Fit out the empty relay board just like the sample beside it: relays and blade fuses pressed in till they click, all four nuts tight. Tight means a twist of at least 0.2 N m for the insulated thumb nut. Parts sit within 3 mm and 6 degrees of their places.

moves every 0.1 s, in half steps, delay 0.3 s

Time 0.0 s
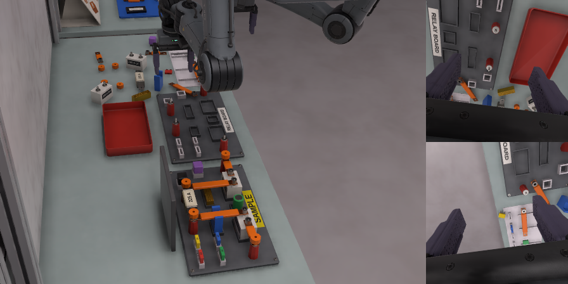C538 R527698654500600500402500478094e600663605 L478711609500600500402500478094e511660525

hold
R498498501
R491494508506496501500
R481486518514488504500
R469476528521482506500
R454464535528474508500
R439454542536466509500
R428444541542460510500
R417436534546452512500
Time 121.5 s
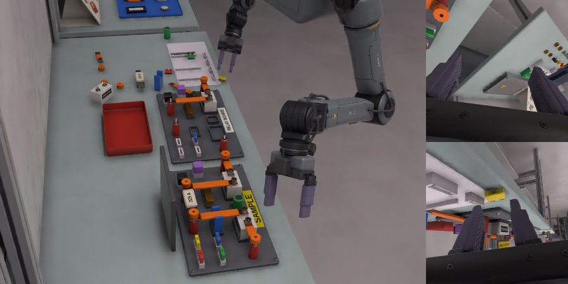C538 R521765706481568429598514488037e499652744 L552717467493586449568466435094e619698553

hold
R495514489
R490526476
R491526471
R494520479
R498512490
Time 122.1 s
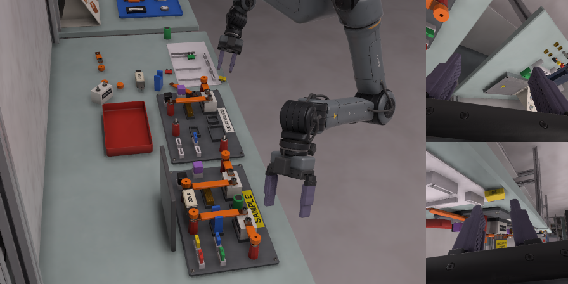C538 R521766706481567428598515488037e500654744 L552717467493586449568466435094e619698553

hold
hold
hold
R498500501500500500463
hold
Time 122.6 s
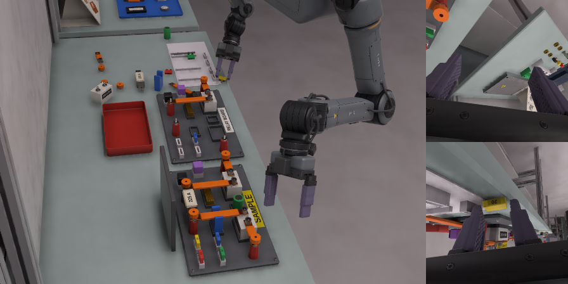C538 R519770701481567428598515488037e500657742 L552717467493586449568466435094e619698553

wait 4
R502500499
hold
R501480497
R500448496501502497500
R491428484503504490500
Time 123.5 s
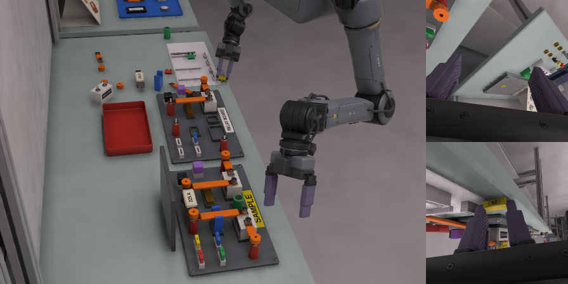C538 R519770701481567428598515488028e500657742 L552717467493586449568466435094e619698553

R484422461505504481500
R479428437508506471500
R474440420513510462500
R471450408515514457500
R470456404517514456500
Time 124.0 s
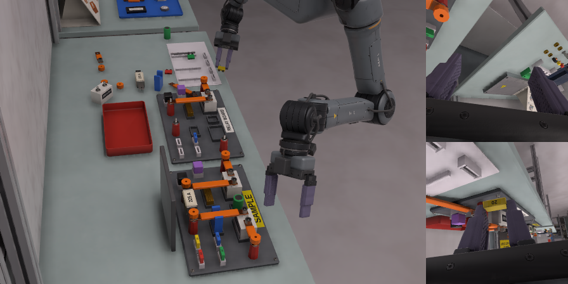C538 R517754695486572432599505485028e493641746 L552717467493586449568466435094e619698553

R470460404519514456500
R470464404521516457500
R469470403525516460500
R466474401525516462500
R464478400528518463500
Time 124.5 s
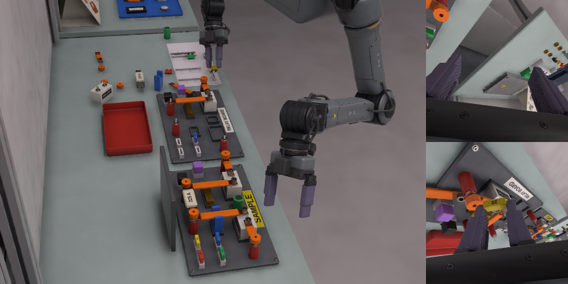C538 R509742670508583444591471470028e489620747 L552717467493586449568466435094e619698553

R464480400531518464500
R461486399532518467500e423604406
R462490397533518469500e417594381
R462494397535520470500
R464500396537520470500
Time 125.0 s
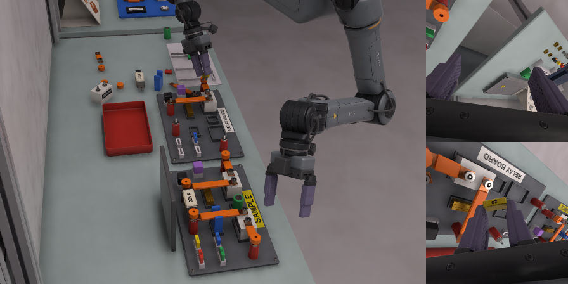C538 R501735643531588463570453446028e479637738 L552717467494586449568466435094e619698553

R467510397536518472500e439546339
R467518399537518474500e442514331
R468530405540516477500e454492329
R469542413539516480500e472484326
R474552424536514483500e495484334
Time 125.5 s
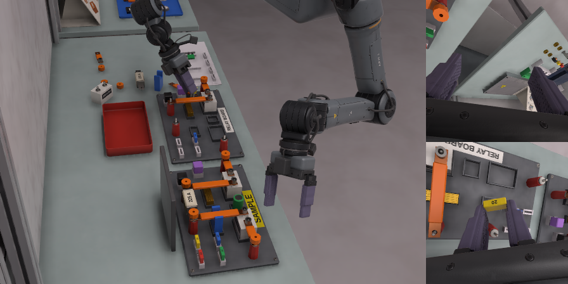C538 R491735615550585485545459421028e459657701 L552717467494585449568466435094e619698553

R480556446532512489500e513492352
R483558459530510490500e533498359
R487558469527510491500e549506366
R490552476524508495500e565512379
R494546485520506496500e580522390
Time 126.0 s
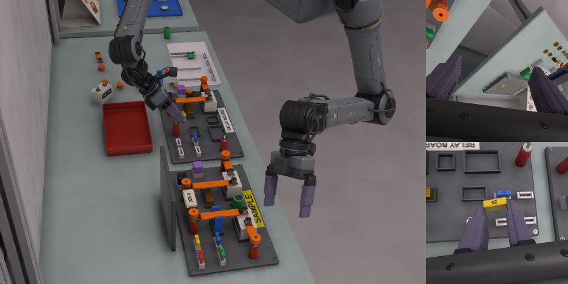C538 R484750595565575508528486405028e456654647 L552717467494586449568466435094e619698553

R494530490512504497500e565520426
R495514493506502500500e533510465
R496506500e509504490
Re502502499
R500502500
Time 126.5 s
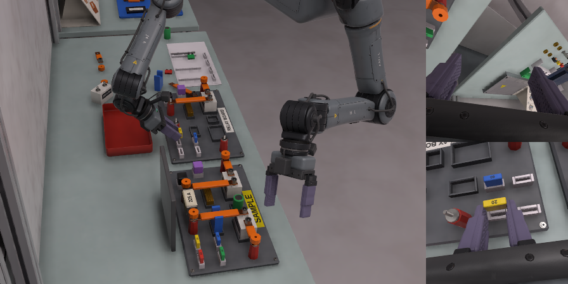C538 R482759590569571515522499403028e471658624 L553717467494585449568466435094e619698553

hold
hold
R497510503
R497518503
R500518500
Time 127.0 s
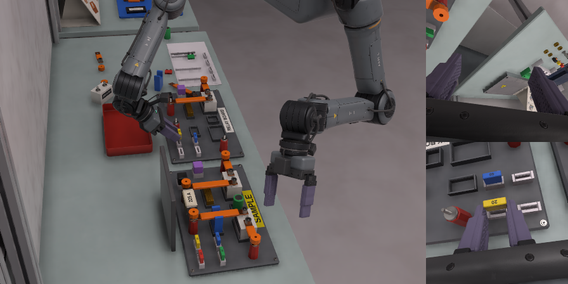C538 R482760590569571516522500403028e473658623 L552717467493586449568466435094e619698553

R499514498
hold
hold
R498504501
hold
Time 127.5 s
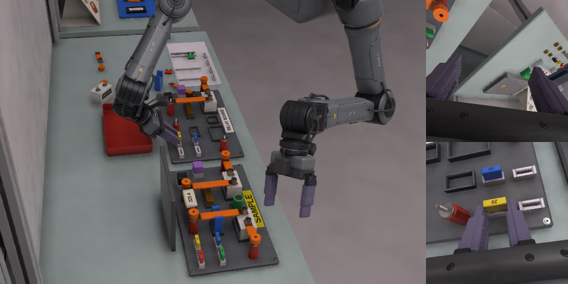C538 R481763591569570516522500402028e477661621 L552717467493586449568466435094e619698553

hold
R498510501
R498518501
R498520501
R498522501499500503500
R498520501
hold
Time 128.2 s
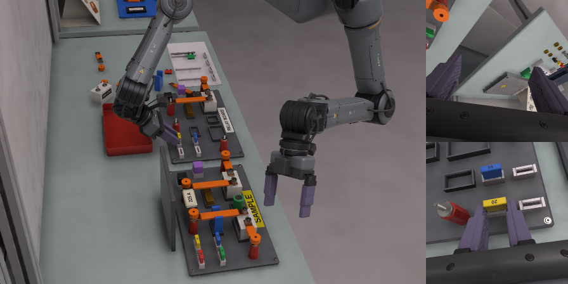C538 R481764591570570516522500402028e478662621 L552717467493586449568466435094e619698553

hold
R498506501
R498500501
hold
R498500501
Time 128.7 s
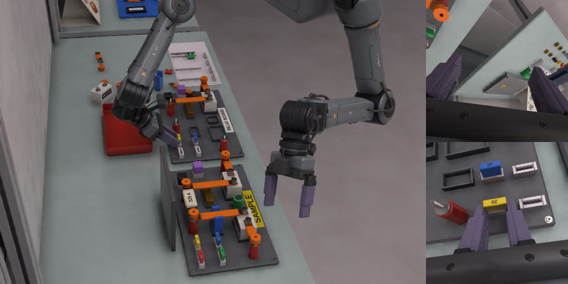C538 R481765591571569516522500402028e479664621 L552717467493586449568466435094e619698553

hold
hold
hold
hold
hold
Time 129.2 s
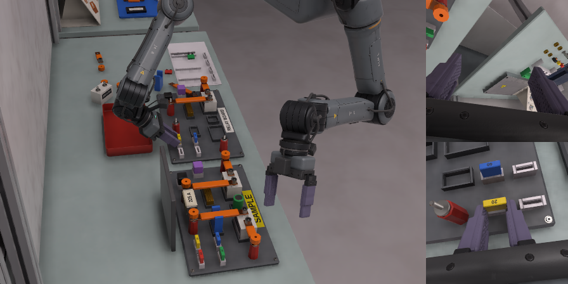C538 R481765591569570515522500402028e478663621 L552717467493586449568466435094e619698553

R496500502
hold
hold
R496500502501500502513
hold
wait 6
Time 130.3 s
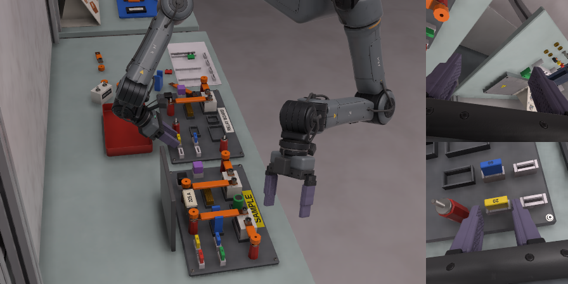C538 R481765591569571515521500402041e478663621 L552717467493586449568466435094e619698553

hold
hold
R502500499
hold
R502500499
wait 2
R500472500500500500507
R501442502e445456524
R496422506e416440554
R496414512501500502500e412438575
R495418530500502506500e416446597
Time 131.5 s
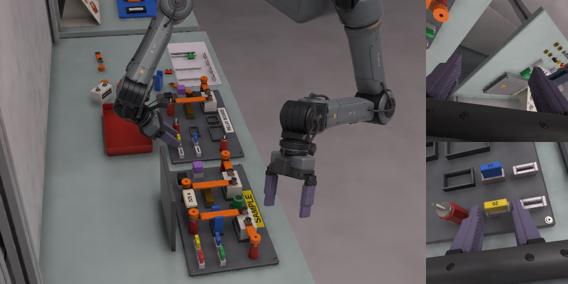C538 R482763591569571515521500402041e476661621 L553717467494586449568466435094e619698553

R494426548498502512500e426454616
R490442571500502515500e445470626
R487462590500504515500e460474629
R486480599500504515500
R487490600498504516500
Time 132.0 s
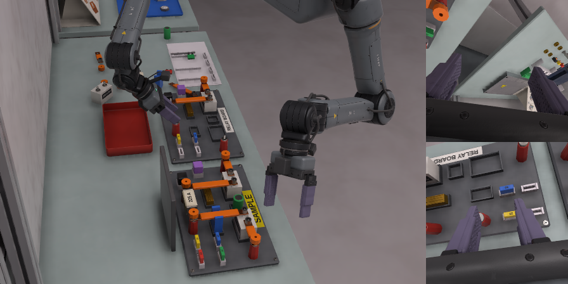C538 R480742597565575515521501402048e454646645 L552717467493586449568466435094e619698553

R488498602498504516500
R487504605500504517500
R486508603500504517500
R488510602498504516500e517476601
R488512602498504516500
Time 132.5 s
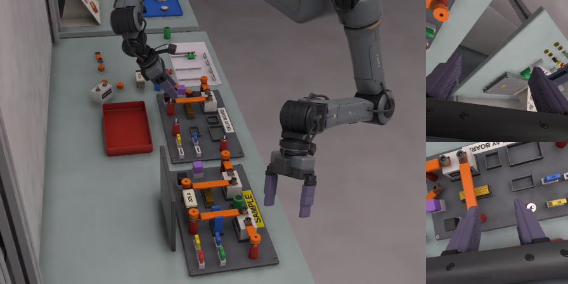C538 R476736624552585511517503401048e448640679 L552717467493586449568466435094e619698553

R485514601499506518500
R485518601499506518500
R485520601499504518500
R485522601499504518500
R487526600498504516500
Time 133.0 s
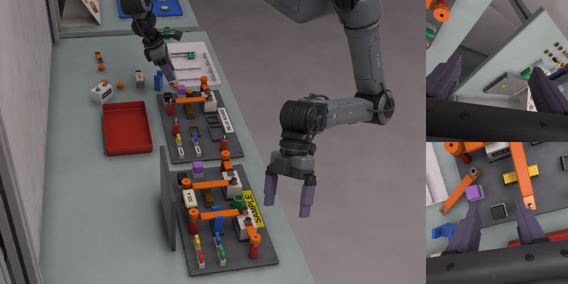C538 R473739652538592508512504401048e454635707 L552717467493586449568466435094e619698553

R486528599498504516500
R486530599499506518500
R485534597497506519500
R485540597497504519500
R486546592496504517500
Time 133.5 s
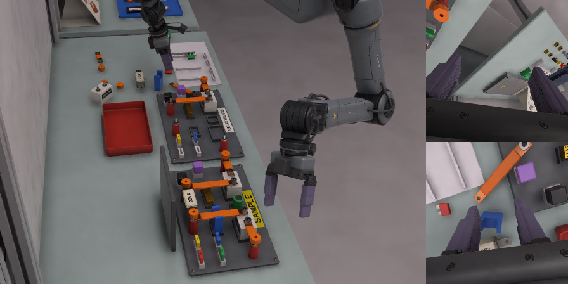C538 R469746680523597505507504400048e469631730 L552717467493586449568466435094e619698553

R485552586496506517500
R489554574498506516500
R490552556497504514500
R494536533497502510500
R498514512
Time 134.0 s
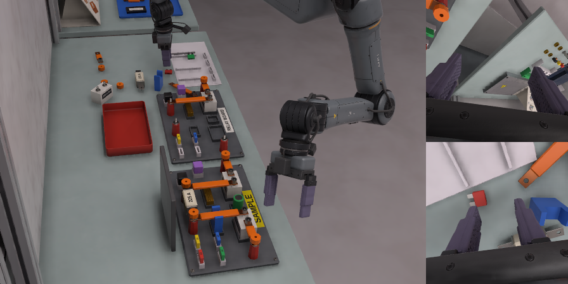C538 R465758705507600501501501400048e482627742 L552717467493586449568466435094e619698553

hold
hold
R507518497500496500500
R514536497500494500500
R512538497500496500500
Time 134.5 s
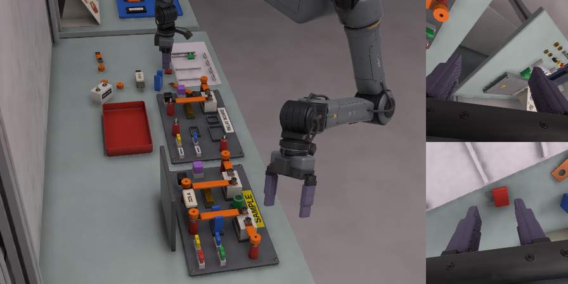C538 R464766714500600500499500400048e482628742 L552717467493586449568466435094e619698553

R504530500
R498516501
hold
R500500500
hold
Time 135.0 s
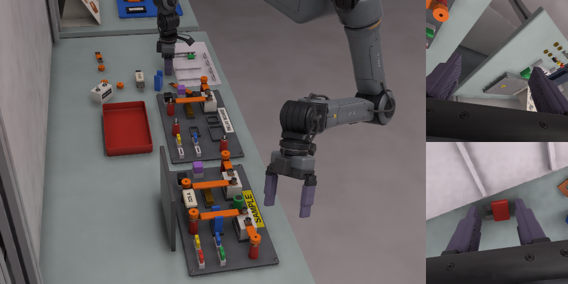C538 R466773713500600500502500400048e479633739 L552717467493586449568466435094e619698553

R500500500500500500460
R500500500500500500460
R500500500500500500460
hold
R500500500500500500460
R500500500500500500490
R500496500500500500490
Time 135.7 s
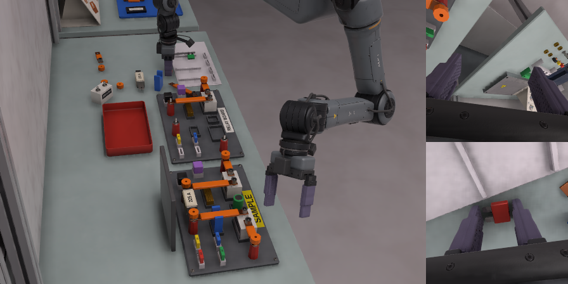C538 R465774713500600500502500400035e478634738 L552717467493586449568466435094e619698553

R499480503500502500490
R496464506500506500500
R490468513500516500500
R482480518500524500500
R477490524500528500500
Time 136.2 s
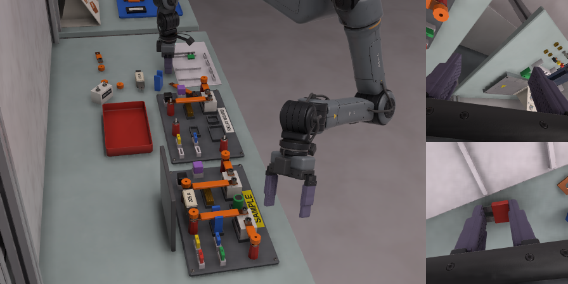C538 R465771713500600500501500400033e479632739 L552717467493586449568466435094e619698553

R473498530500532500500
R474502532500534500500
R474502532500532500500
R472504531500532500500
R473504530500532500500
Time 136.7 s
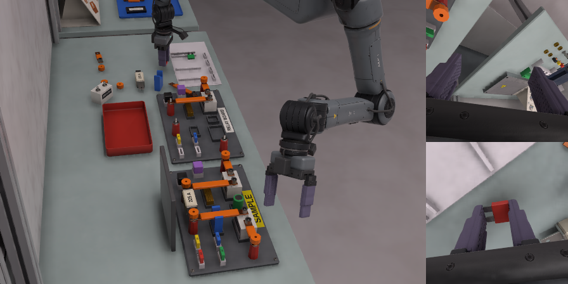C538 R460767720500600500476500403033e482629742 L552717467493586449568466435094e619698553

R477504524500526500500
R482502520500520500500
R490500513500512500500
R496500506500506500500
hold
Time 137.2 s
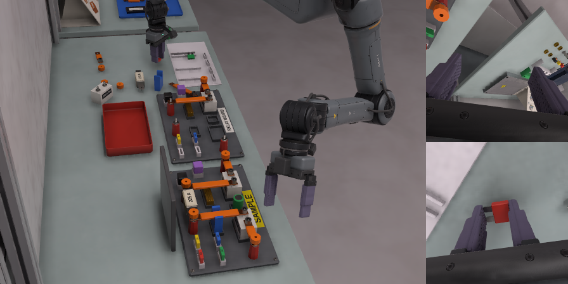C538 R453768728500600500450500413033e481629741 L552717467493586449568466435094e619698553

hold
hold
R500512500
R501522497501500502500
R501526497
R500524500
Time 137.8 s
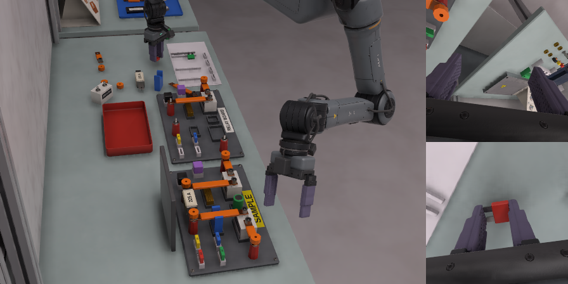C538 R452768729500600500446500416033e481630741 L552717467493586449568466435094e619698553

R500514500
hold
hold
R501500502500500500515
hold
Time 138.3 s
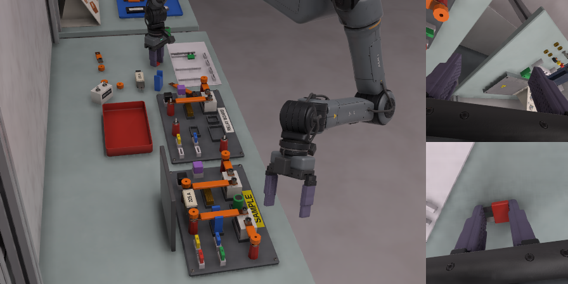C538 R452774728499600500446500416033e479634739 L552717467493586449568466435094e619698553

hold
hold
hold
hold
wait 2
R500474500
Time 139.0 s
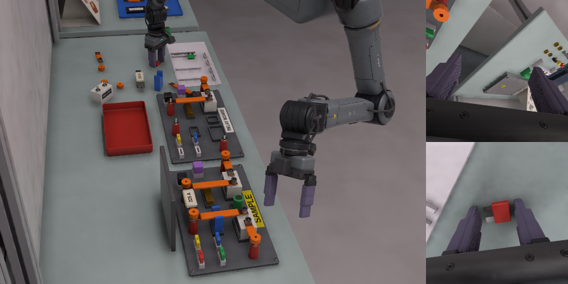C538 R452774729499600500446500416048e479634739 L552717467493586449568466435094e619698553

R500452500
R498454501502496499500
R499468498505490496500
R498478496511476491500
R498482496518464486500
R497486493521454478500
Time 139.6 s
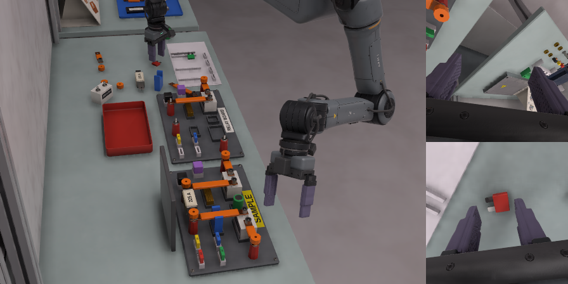C538 R452766729499600501447500415048e482628742 L552717467493586449568466435094e619698553

R494488491522448474500
R491492489521448472500e448526452
R491494489521448468500
R490498487520450464500
R493504488517452463500
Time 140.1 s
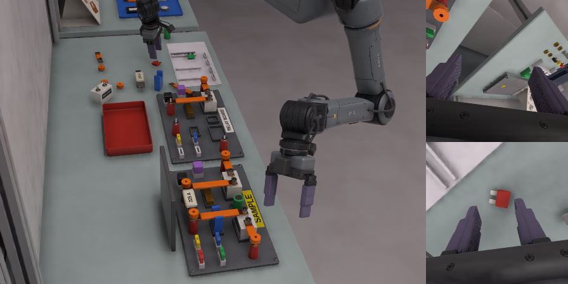C538 R451761727511598518482520404048e477631738 L552717467493586449568466435094e619698553

R494506490515452462500
R494508491513454458500
R494512491512456456500
R497514493512458454500
R498514494510460451500
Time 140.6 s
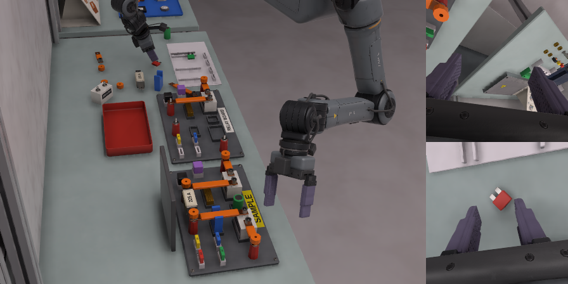C538 R449761724527586543536532413048e463641720 L552717467494586449568466435094e619698553

R498514496507464449500
R498512496504470457500
R499510498504476466500
R498506501503488481500
hold
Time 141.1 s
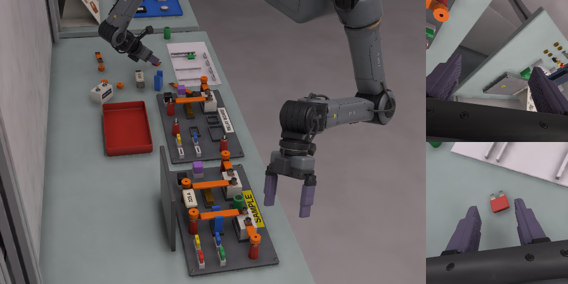C538 R448764723541565563577512437048e456658690 L552717467494586449568466435094e619698553

R497498503500498500500
hold
hold
R510514513500502500495
R520526528
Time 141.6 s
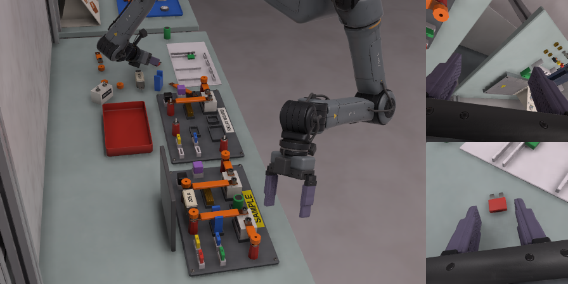C538 R448766722544557569584500446048e460667678 L552717467493586449568466435094e619698553

R521524530
R514518523
R506510510
R502504504
hold
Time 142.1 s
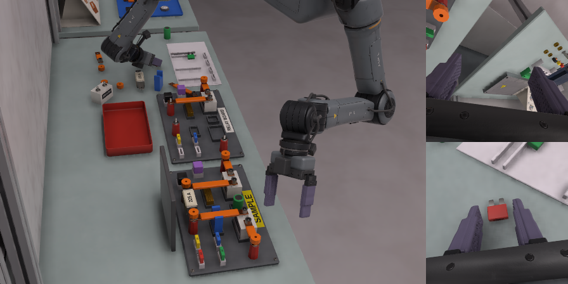C538 R451770727545557569584500446043e463671679 L552717467493586449568466435094e619698553

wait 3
R500500500500500500460
R500500500500500500460
R500500500500500500460
hold
R500500500500500500472
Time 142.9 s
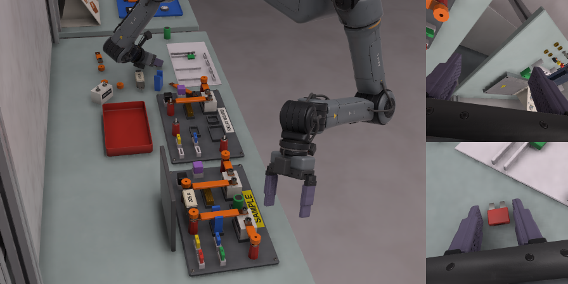C538 R452771729545557569584500446043e464672680 L552717467493586449568466435094e619698553

hold
R501484497
R503456490e458430545
R503436471493496494500
R514436438488492486500
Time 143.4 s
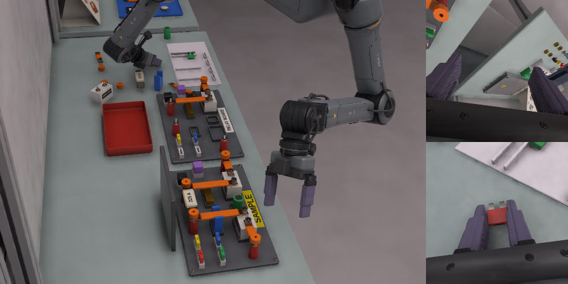C538 R452771728545557569584500446028e464672680 L552717467493586449568466435094e619698553

R522444411480486478500e467432505
R524452400473482472500e470436484
R522456400468478470500e475446480
R524462400467476466500e482456477
R525466397466476469500e484464472
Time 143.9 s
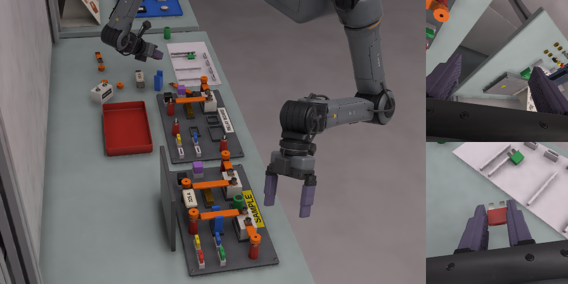C538 R456754710545561565588481457028e452649688 L552717467493586449568466435094e619698553

R524468395466476469500e484462461
R524470395465474471500e485464458
R524472395465472471500e491468463
R524472395463472474500e490466454
R522474394464474476500e491472452
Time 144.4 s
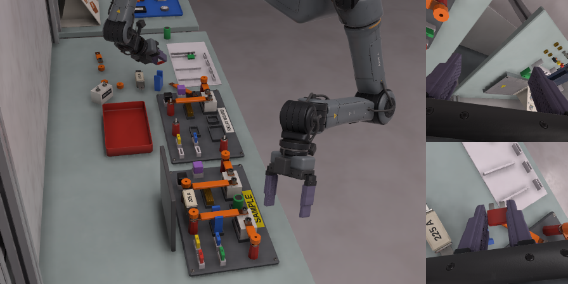C538 R461745685549567556585449486028e448639682 L552717467493586449568466435094e619698553

R522476394464472476500e497478456
R523480393464472476500
R523482391463472478500
R523484393463470478500
R523488393462470481500
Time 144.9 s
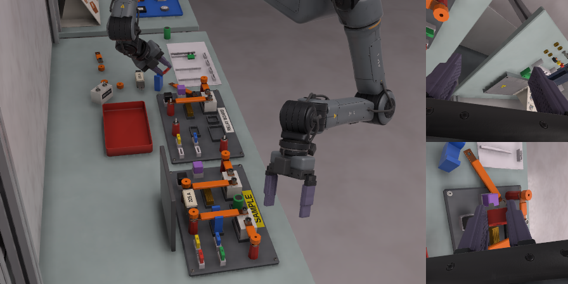C538 R468738656552572546568433529028e446631670 L552717467493586449568466435094e619698553

R523492391462470481500
R523496391463470483500e510498440
R525502391462468485500e514502438
R523508391462468485500e520514442
R523518391462468485500e525522438
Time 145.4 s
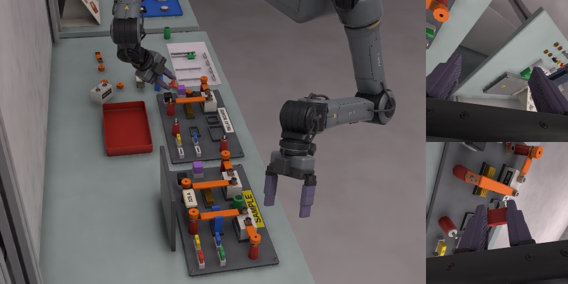C538 R474734626554576535541439568028e447630656 L552717467494586449568466435094e619698553

R522528396462468487500e530522436
R521538398461468490500e535526436
R519554408459468491500e538534439
R518572422460468492500
R514576438465470495500
